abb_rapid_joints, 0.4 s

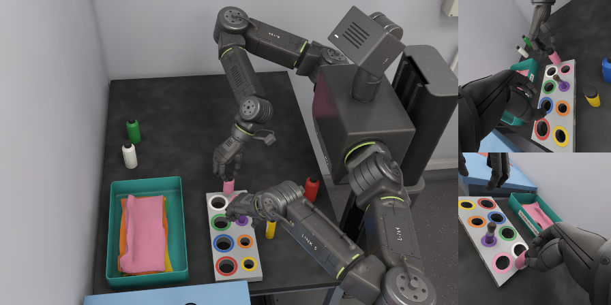R joints 107 29 -106 135 -126 64 -83, 386 26 117, -4 15 -99, 91 40 3, 17, tips 12 23 104, 18 52 105, 4 52 106, -11 46 102, -23 48 91. L joints 125 83 -116 142 92 -55 12, 364 198 151, 0 0 -100, -66 75 0, 32, tips 12 -17 104, 18 -61 105, 3 -62 105, -11 -62 102, -23 -64 92. Torso joints 609. Base. Camera 509 853 1107, -10 -68 -73, -99 12 3
T_ROB_R: MoveAbsJ [106.6,28.6,-105.6,134.6,-125.7,64.3,-82.7], vmax, fine, tool0;
T_ROB_R: g_MoveTo 16.7;
T_ROB_R: Set_thumb [12.1,22.8,104.3];
T_ROB_R: Set_index [17.7,52.2,105.3];
T_ROB_R: Set_middle [3.7,52.0,105.6];
T_ROB_R: Set_ring [-10.7,46.2,102.4];
T_ROB_R: Set_little [-23.4,48.0,91.5];
T_ROB_L: MoveAbsJ [124.6,82.8,-116.2,142.3,91.6,-55.1,11.8], vmax, fine, tool0;
T_ROB_L: g_MoveTo 32.3;
T_ROB_L: Set_thumb [12.4,-16.7,104.4];
T_ROB_L: Set_index [18.0,-61.5,105.2];
T_ROB_L: Set_middle [3.4,-61.8,105.2];
T_ROB_L: Set_ring [-10.9,-62.3,102.1];
T_ROB_L: Set_little [-23.0,-63.7,92.1];
Set_torso [609.3];
Set_base [0.0,0.0,0.0];

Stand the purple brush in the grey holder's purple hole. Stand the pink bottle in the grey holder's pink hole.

T_ROB_R: MoveAbsJ [106.1,23.7,-105.4,134.9,-126.8,64.4,-80.8], vmax, fine, tool0;
T_ROB_R: g_MoveTo 1.3;
T_ROB_R: Set_thumb [12.9,32.6,101.8];
T_ROB_R: Set_index [17.5,46.4,103.4];
T_ROB_R: Set_middle [3.4,48.1,103.6];
T_ROB_R: Set_ring [-10.7,46.8,102.4];
T_ROB_R: Set_little [-23.3,48.4,91.5];
T_ROB_L: MoveAbsJ [124.6,91.1,-115.0,139.7,94.6,-59.6,3.2], vmax, fine, tool0;
T_ROB_L: g_MoveTo 32.7;
T_ROB_L: Set_thumb [12.4,-16.8,104.5];
T_ROB_L: Set_middle [3.5,-61.6,105.2];
T_ROB_L: Set_ring [-10.9,-61.7,102.1];
T_ROB_L: Set_little [-23.5,-63.5,92.1];
Set_base [0.0,-0.1,0.0];
